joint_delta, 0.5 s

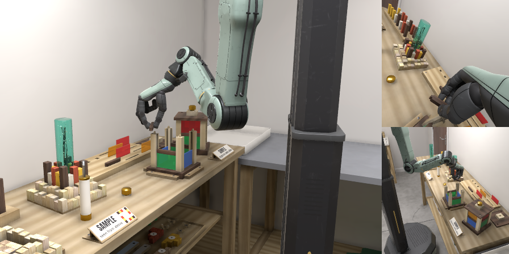R joints 58 3 117 35 -100 -55, 402 -275 169, 2 0 -100, 98 17 2, 8, tips 19 42 148, 31 68 150, 8 69 149, -13 52 67. Torso joints 834. Base. Camera -4 1083 467, 19 -96 -21, -98 -19 1

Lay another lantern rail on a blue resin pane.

R652454601499478559492t502517494i498491497m499493496r500500500 B500500500
